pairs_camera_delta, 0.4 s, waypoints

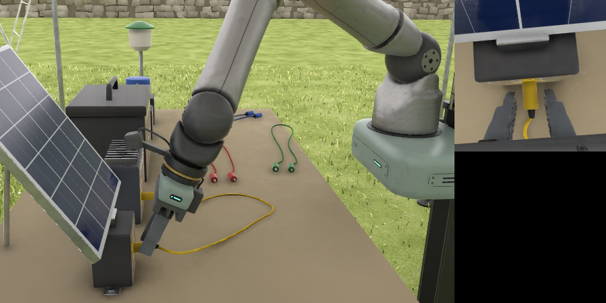R -126 143 834, -43 87 23, -10 -30 95, 30. Base. Camera 1230, 2 -95 -31

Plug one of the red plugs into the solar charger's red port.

position x=+61 y=-59 z=-12 rotation rx=+0.0 ry=+0.0 rz=+0.1
